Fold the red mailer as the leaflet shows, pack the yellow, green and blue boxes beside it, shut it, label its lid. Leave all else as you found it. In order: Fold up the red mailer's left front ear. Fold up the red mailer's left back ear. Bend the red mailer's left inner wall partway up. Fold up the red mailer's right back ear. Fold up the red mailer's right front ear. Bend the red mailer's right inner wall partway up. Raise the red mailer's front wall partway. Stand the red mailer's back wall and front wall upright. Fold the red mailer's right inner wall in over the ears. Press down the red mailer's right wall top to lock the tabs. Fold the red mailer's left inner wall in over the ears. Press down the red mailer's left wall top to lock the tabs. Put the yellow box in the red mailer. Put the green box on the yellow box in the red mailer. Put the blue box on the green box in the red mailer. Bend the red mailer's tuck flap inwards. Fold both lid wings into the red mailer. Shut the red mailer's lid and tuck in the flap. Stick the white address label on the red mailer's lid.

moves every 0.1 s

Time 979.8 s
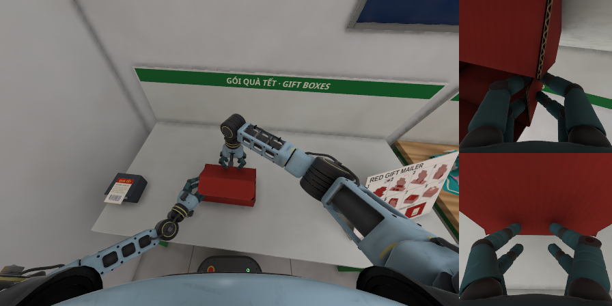C551 R503642347501600499400501509039t519472631i519528631m481528631r481472631e560584296 L471648328542516589410513541000t519507630i519494631m481494631r481506630e397601236 E500552

R501504498
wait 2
Lt500487495i499529480m499530478r499481490
Lt500495498i500513493m500514492r500492496
Lt500501500i500499500m500499500r500501500
Lt500503500i500497500m500497500r500503500
Ri500501501 Lt500505500i500496500m500496500r500505500
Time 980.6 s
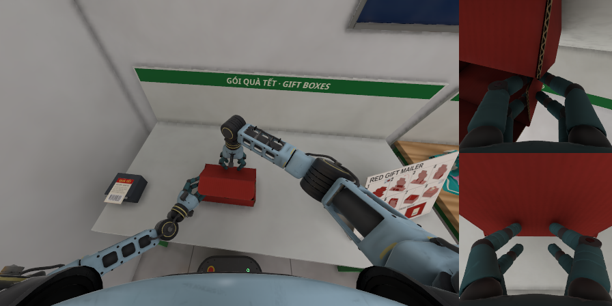C551 R503642347500600500400500510039t519472631i519528631m481528631r481472631e561584296 L471648328542516589410513541000t518508630i519492632m481491632r481507630e397601236 E500552

Lt500513501i500486499m500487499r500513501
Lt500514500i500487499r500513501
Lt500513500i500491499m500491499r500508501
Lt500502500m500497500
Li500499500
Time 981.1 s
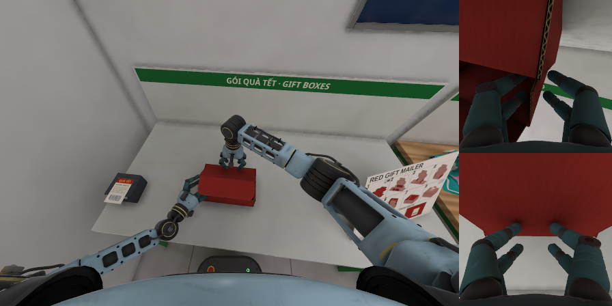C551 R503642347500600500400500510040t519472631i519528631m481528631r481472631e560584296 L471648328543516589410513541029t518525631i519480631m481479631r481520631e397601236 E500552

Ri500501500 Lt500496500
hold
Lt500499500
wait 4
L501500499
hold
hold
L496498487t500504500i500496500m500496499r500505500
L489497477t500516500i500484500m500484499r500517500
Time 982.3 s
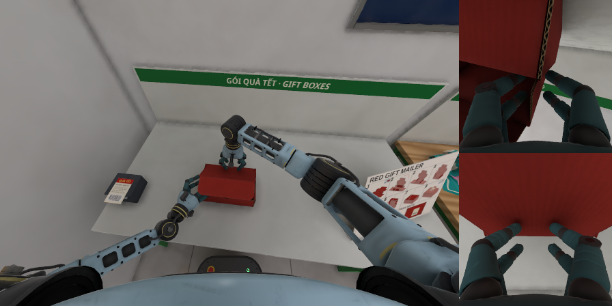C551 R503642347500600500400500510040t519472631i519528631m481528631r481472631e560584296 L470648327543515589410513541027t518522631i519479631m481479631r481521631e396601236 E500552

L478496475t500516500i500483500m500483500r500517500
L467495483t500512500
L455494500
L449493514499499501500
L459492522493497504500
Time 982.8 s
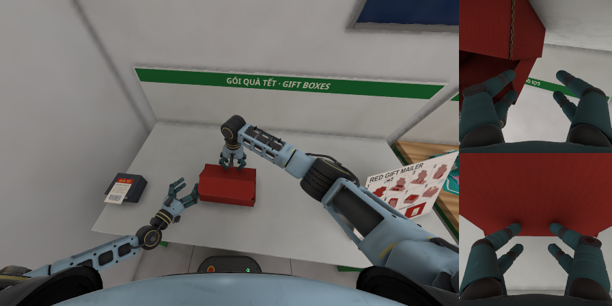C551 R504642347500600500400500510040t519472631i519528631m481528631r481472631e561584296 L456646323543516589410513541059t518538631i519463631m481462631r481537631e387591235 E500552

R501501498 L475492522485494507500
R501502497 L491490520479493509500
R501502496 L500489519475492510500
R501503496 L503490519472491511500e492480541
R501503497 L504492519469491512500e497481550
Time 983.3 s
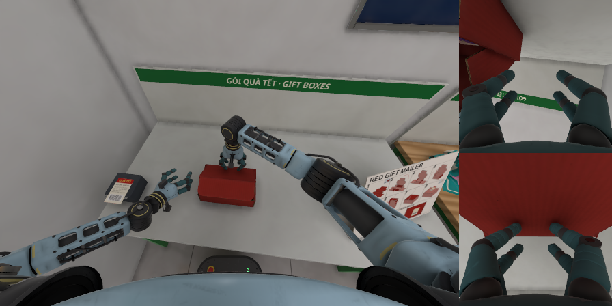C551 R503643347500600500400500510040t519472631i519528631m481528631r481472631e561585296 L449643333529544585404512527060t518538631i519462631m481462631r481538631e382583242 E500552

R501503497 L504492520465490514500
L507485521460490515500
L513473517457491515500
L520454503458495512500
L529442486463499507500
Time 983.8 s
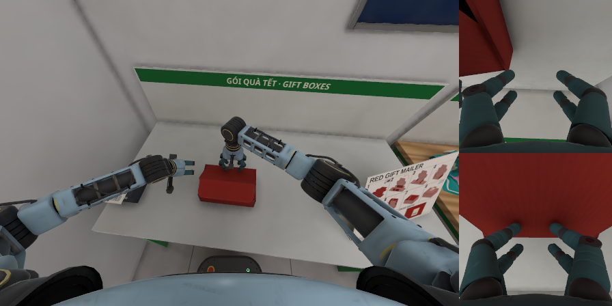C551 R504643346500600499400500510040t519472631i519528631m481528631r481472631e561585295 L451636340506585552400502509060t518538631i519462631m481462631r481538631e388580265 E500552

Ri500501501 L540445469473501504500
L550460457484501502500
L558480451495500501500
L563496448502499500500
L566506447506499499500
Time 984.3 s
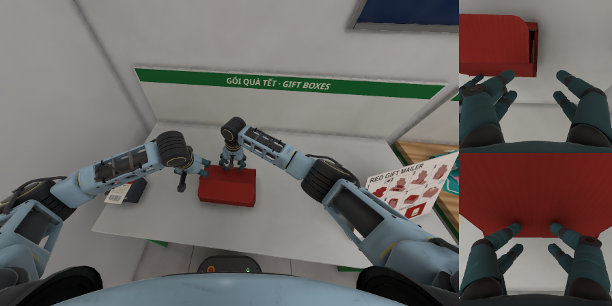C551 R503643346500600500400500510040t519472631i519529631m481528631r481472631e561585295 L471622324503595532400500510060t518538631i519462631m481462631r481538631e399583279 E500552

L565509447508499499500
L561509450508500498500
L552510457507500498500
Ri500499500 L536516471
Ri500499500 L520519484
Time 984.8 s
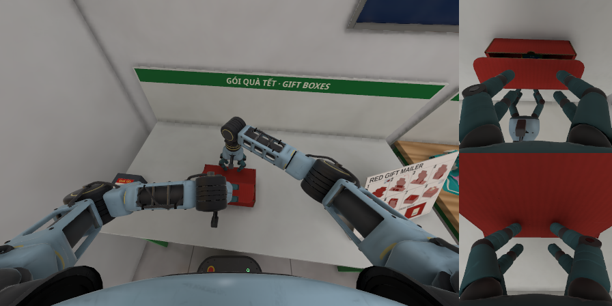C551 R503643346500600500400500510041t519472631i519529631m481528631r481472631e561585295 L494626306504591542400500509060t518538631i519462631m481462631r481538631e418594283 E500552

L508515493
hold
L500503498
hold
Ri500499500 L500500499
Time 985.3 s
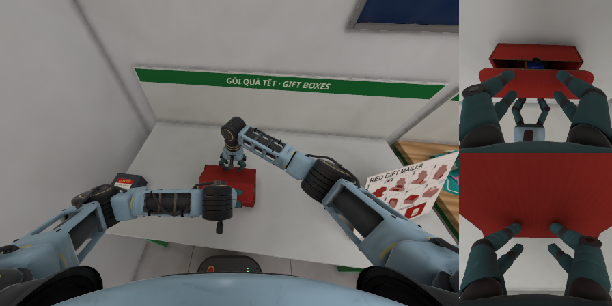C551 R503643346500600500400500510040t519472631i519529631m481528631r481472631e561585295 L496630304505591542400501509060t518538631i519462631m481462631r481538631e419595282 E500552

hold
R501501496 L500510498
R502501494500501500500 L500525495500501500500
R502501493 L500530495
L500525498
